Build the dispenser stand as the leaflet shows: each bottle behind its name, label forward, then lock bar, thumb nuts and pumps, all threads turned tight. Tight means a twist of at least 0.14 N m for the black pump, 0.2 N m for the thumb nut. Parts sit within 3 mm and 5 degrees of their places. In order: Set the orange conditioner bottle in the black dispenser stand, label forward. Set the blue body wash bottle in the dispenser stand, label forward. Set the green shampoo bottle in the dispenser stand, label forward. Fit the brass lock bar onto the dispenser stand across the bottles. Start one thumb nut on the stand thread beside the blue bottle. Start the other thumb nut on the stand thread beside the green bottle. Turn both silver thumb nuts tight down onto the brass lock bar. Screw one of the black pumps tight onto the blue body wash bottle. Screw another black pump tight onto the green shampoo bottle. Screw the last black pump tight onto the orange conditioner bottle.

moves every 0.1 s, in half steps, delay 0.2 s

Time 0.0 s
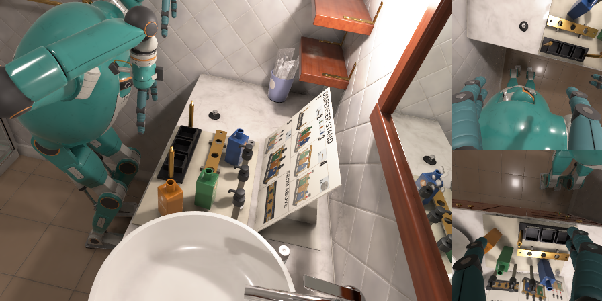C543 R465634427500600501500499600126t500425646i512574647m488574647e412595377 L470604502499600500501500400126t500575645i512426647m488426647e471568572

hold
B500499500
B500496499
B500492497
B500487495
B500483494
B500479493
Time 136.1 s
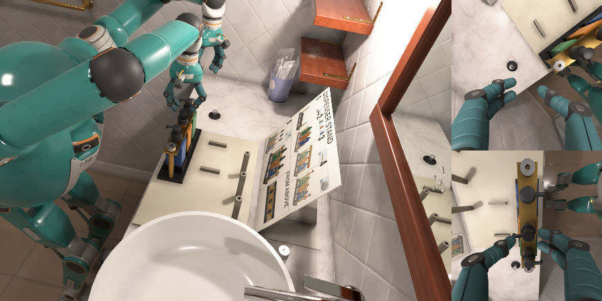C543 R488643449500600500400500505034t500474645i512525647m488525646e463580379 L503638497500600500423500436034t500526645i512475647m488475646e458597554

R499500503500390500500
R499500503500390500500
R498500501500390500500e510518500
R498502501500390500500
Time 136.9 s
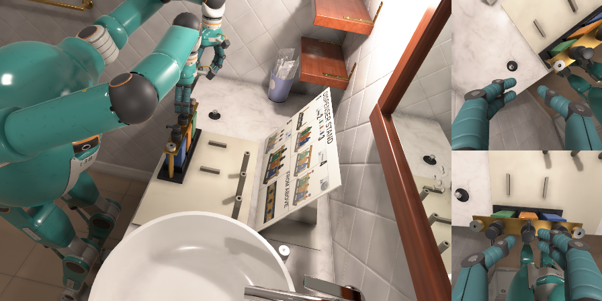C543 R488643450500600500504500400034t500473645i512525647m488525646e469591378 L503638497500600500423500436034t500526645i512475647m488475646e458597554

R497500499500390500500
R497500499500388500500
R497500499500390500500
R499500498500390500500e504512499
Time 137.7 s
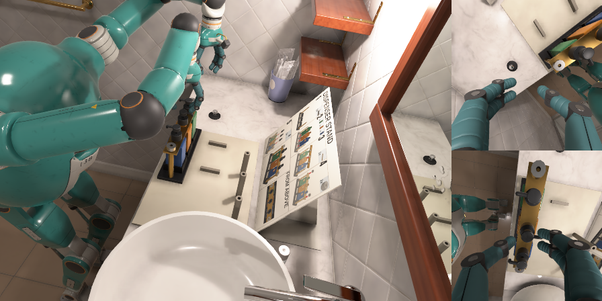C543 R487643449500600501599500514034t500473645i512525647m488525646e473600377 L503638497500600500423500436034t500526645i512475647m488475646e458597554

R501502497500396500500
R502524499498424501500e505520497
R500542500500454500500t500503500i500496500m500497500
R500548500500470500500t500504500i500495500m500496500
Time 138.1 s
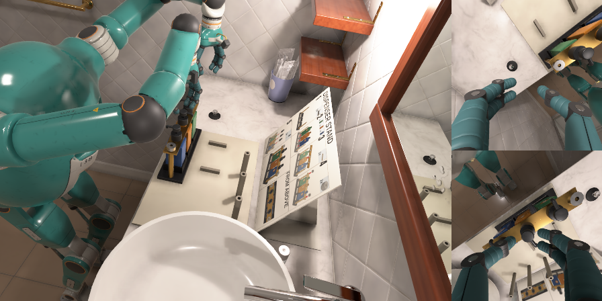C543 R487644449500600501560500580034t500473645i512525647m488525646e473602377 L503638497500600500423500436034t500526645i512475647m488475646e458597554

R500542500500480500500i500495500m500496500
R500524500500490500500t500504501i500495500m500496501
Rt500504501i500499500m500496501
Rt500505499i500495499m500496499
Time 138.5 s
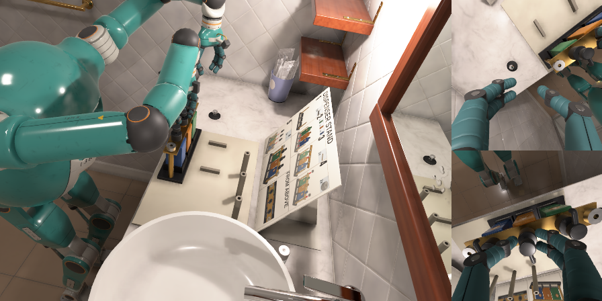C543 R487653449500600500542500591027t500477645i512521647m488522646e475607376 L503638497500600500423500436034t500526645i512475647m488475646e458597554

R500500500500500500500t500516493i500486495m500487495
R500502500500508500500t500522489i500481492m500483492
R501502502500546500500t500519492i500484494m500486494
R499500503500586500500t500519492i500483494m500484494
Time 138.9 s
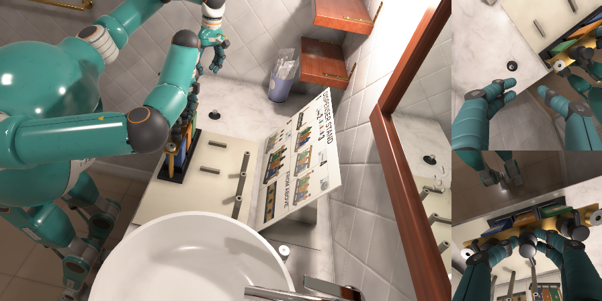C543 R487653449500600500542500591023t500479645i512519646m488520646e475608376 L503638497500600500423500436034t500526645i512475647m488475646e458597554

R498498501500606500500t500521491i500482494m500483494
R498500501500608500500t500522491m500482494
R499500503500608500500e494476502
R501500502500610500500
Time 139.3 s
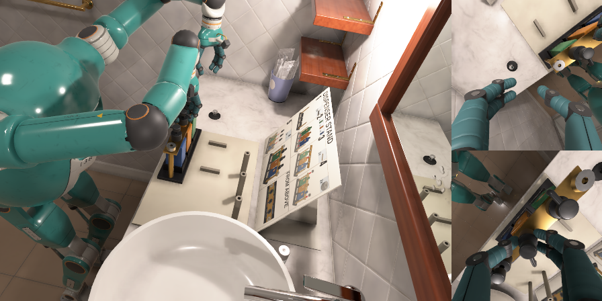C543 R487653449500600500588500548022t500480645i512519646m488519646e474606376 L503638497500600500423500436034t500526645i512475647m488475646e458597554

R501498502500610500500
R501500502500608500500t500521491i500483494m500483494
R502500503500610500500t500520492i500484494
R502500503500610500500
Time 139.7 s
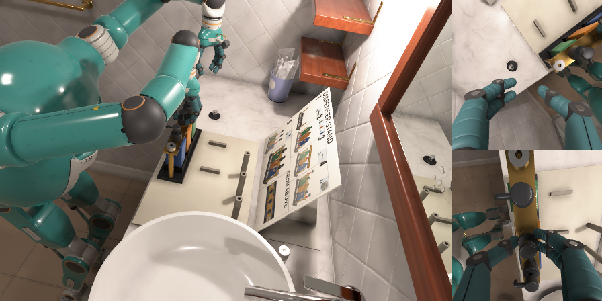C543 R487653450500600500595500468022t500480645i512518646m488519646e473602376 L503638497500600500423500436034t500526645i512475647m488475646e458597554

R501500502500610500500
R501500502500608500500t500519492m500484494e489474502 Le498500501
R503500501500608500500
R502500499500610500500
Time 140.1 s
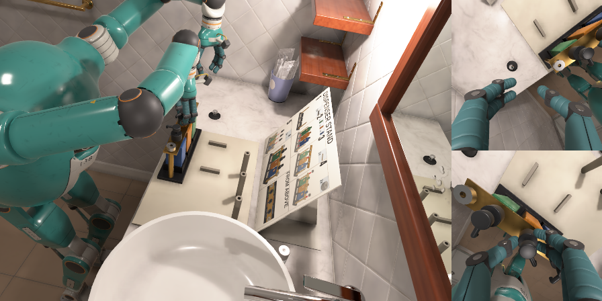C543 R488654450500600500541500409022t500480645i512518646m488519646e472598377 L503638497500600500423500436034t500526645i512475647m488475646e458597554

R502500499500610500500
R502500499500610500500
R502500499500610500500
R502500499500610500500e487472506
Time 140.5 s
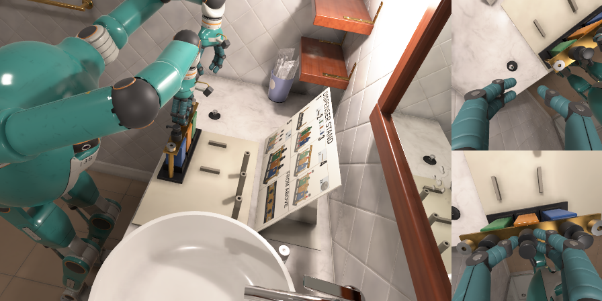C543 R488654450500600500461500408022t500480645i512518646m488519646e470593377 L503638497500600500423500436034t500526645i512475647m488475646e458596554

R502500499500610500500
R502500499500610500500
R501500497500610500500
R501500497499610498500e481468508
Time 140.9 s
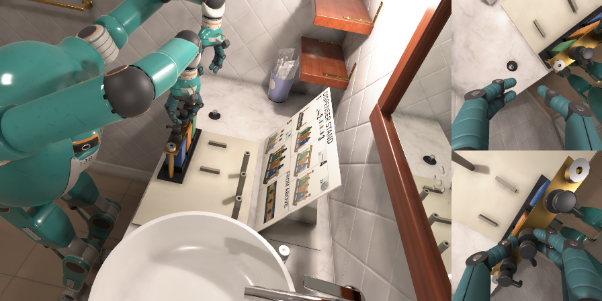C543 R488654449500600500406500466022t500480645i512518646m488519646e467588378 L503638497500600500423500436034t500526645i512475647m488475646e458596554

R499500498500610500500
R499500498500602500500t500515494i500488496m500488496
R500500500500568500500t500505498i500496499m500496499
R500496500t500499500i500501500m500501500
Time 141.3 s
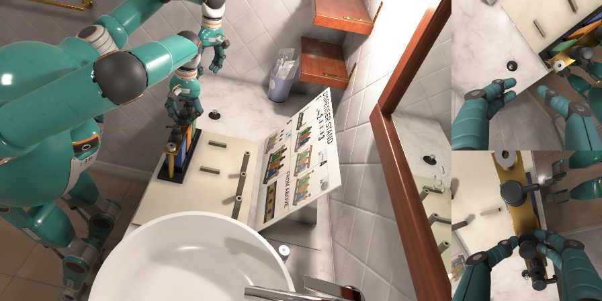C543 R488654449500600500411500546022t500480645i512518646m488519646e464582379 L503638497500600500423500436034t500526645i512475647m488475646e458597554

R500484500500482500500t500498500i500502500m500502500
R500468500500448500500t500497500i500503500m500503500
R501452502500422500500t500497500i500503500m500503500
R501450502500406500500t500498500i500504500m500503500
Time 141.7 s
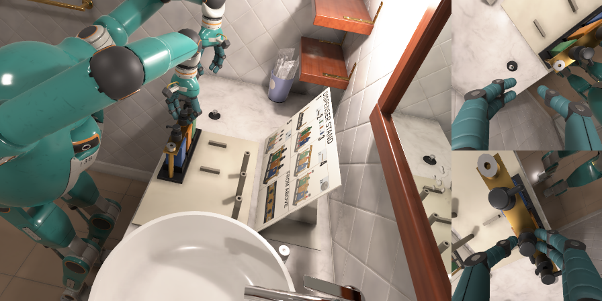C543 R488652449500600500415500553027t500477645i512521647m488521646e463580380 L503638497500600500423500436034t500526645i512475647m488475646e458597554

R501468502500396500500t500499500
R501490502500390500500t500499500i500502500m500502500e512520497
R501500502500388500500e513522498
R499500503500386500500i500501500
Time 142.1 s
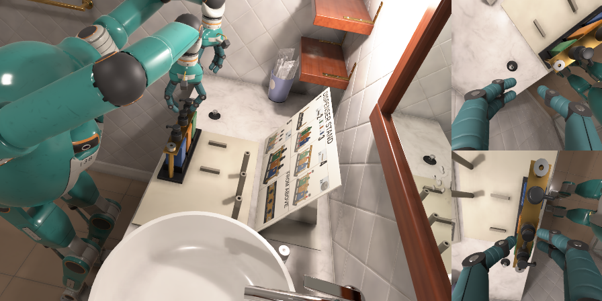C543 R488643449500600500401500484032t500475645i512524647m488524646e464582378 L503638497500600500423500436034t500526645i512475647m488475646e458596554

R498500501500388500500
R498502501500388500500
R498502501500388500500
R498500501500388500500
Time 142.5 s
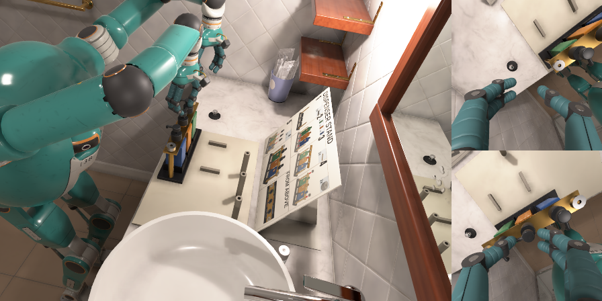C543 R488643450500600500447500415034t500474645i512525647m488525647e467587378 L503638497500600500423500436034t500526645i512475647m488475646e458596554

R498500501500390500500
R498504501500392500500e507518500
R497524499500400500500 Le499496498
R497542499500412500500t500503500i500496500m500496500
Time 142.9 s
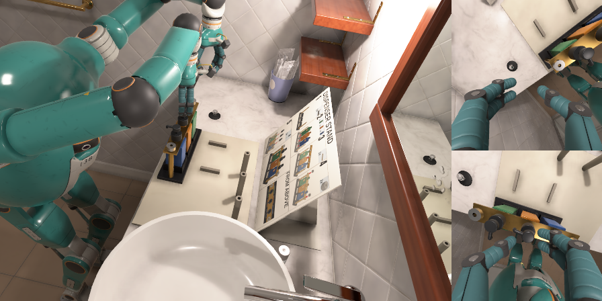C543 R488643450500600500527500404034t500474645i512525647m488525647e470593377 L503638497500600500423500436034t500526645i512475647m488475646e458597554

R497546499500430500500t500504500i500495500m500495500
R500542500500446500500t500504500i500495500
R500524500500470500500t500504500i500495500m500495500
R500508500500490500500t500499500i500499500m500499500
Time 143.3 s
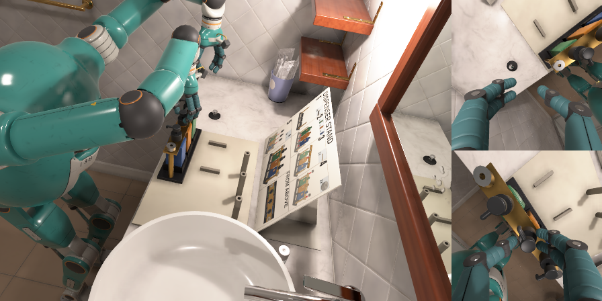C543 R487652450500600500577500436028t500477645i512522647m488522647e472599377 L503638497500600500423500436034t500526645i512475647m488475646e457596553

Rt500511496i500491497m500491497
Rt500522490i500483493m500483493
R500502500500508500500t500527487i500479491m500479491
R500500500500544500500t500525488i500481492m500479492
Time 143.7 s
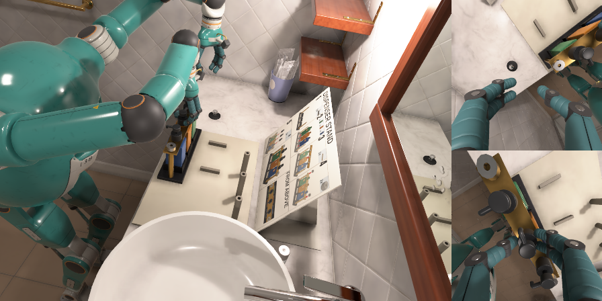C543 R487654450500600500583500444024t500479645i512519646m488520646e473601376 L503638497500600500423500436034t500526645i512475647m488475646e457596553

R501500502500582500500t500523490i500483494m500481493
R503500501500602500500t500518494i500487496m500484495
R503500501500606500500
R503500501500606500500
